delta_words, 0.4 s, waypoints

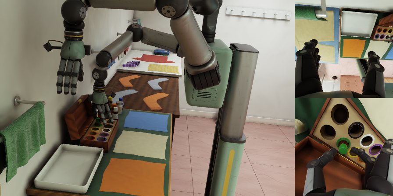R -206 639 1467, -1 100 -3, 64 -2 -77, 37, tips 0 -28 145, 23 101 131, 0 27 147, -23 102 129. L -223 310 989, 0 100 0, 9 0 100, 126, tips 0 76 145, 23 -74 147, 0 -74 147, -23 -74 147. Base. Camera 733, 3 33 94, 100 -8 0

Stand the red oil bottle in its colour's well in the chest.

R right 3 up 25 away 21 close 1t500500500i500502498m500501499r500500500 L right 0 tipaway 0 B500500500
